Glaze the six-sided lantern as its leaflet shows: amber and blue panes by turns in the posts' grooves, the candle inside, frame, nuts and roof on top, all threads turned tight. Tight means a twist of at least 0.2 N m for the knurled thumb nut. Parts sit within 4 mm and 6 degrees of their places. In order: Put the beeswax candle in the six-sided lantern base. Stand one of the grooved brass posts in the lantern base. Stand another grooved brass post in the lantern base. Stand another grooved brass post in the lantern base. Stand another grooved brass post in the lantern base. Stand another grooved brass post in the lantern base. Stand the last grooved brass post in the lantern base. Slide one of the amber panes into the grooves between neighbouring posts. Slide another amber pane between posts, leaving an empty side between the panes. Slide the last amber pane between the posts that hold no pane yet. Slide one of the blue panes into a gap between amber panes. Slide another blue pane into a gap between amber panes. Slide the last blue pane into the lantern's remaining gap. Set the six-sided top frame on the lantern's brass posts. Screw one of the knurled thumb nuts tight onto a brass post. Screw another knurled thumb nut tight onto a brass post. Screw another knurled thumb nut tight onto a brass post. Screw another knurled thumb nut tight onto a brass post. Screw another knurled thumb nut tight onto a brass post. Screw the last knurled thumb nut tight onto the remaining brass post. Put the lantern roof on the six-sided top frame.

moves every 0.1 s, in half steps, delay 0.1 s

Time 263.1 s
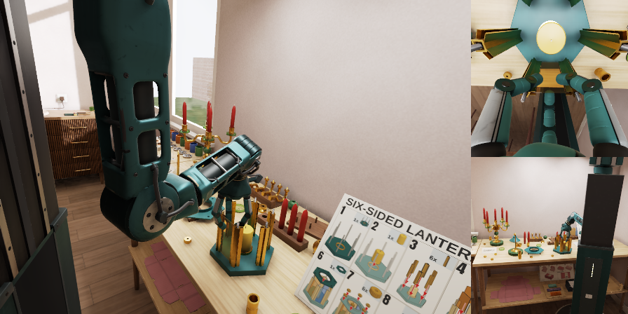C519 R507598400498600498515498401025t500480653i518511653m482510653e470547332

hold
hold
R500468500i499500500
R500438500
R500428500
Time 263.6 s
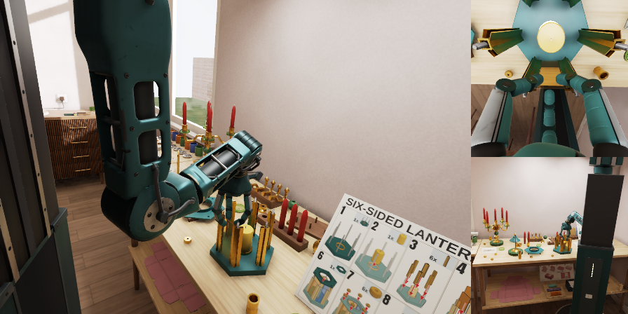C519 R507591400498600498515498401024t500480653i518510653m482510653e471547332

R500438500
R500462500
hold
hold
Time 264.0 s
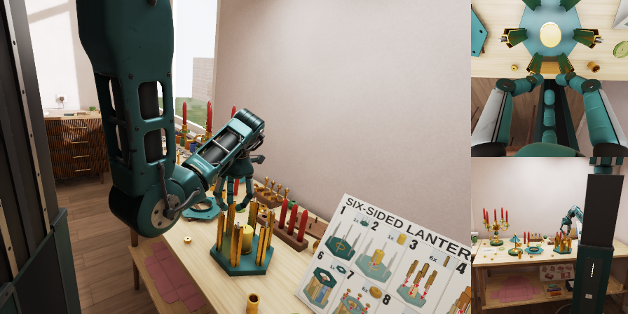C519 R507583400498600498515498401024t500480653i518510653m482510653e472547334

hold
B504500500
B515500500
B530500500
B544500500
